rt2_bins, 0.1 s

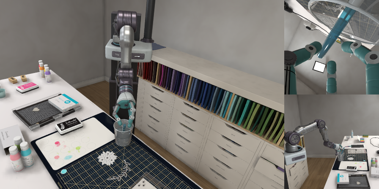R 621 77 128, 86 11 -50, -13 99 0, 33, tips 0 -23 123, 20 12 123, -20 12 123. Camera 1231 112 597, -87 2 -49, -2 100 8

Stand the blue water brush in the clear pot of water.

0 122 127 136 127 133 128 184 128 128 128 128 128 128 128 128 128
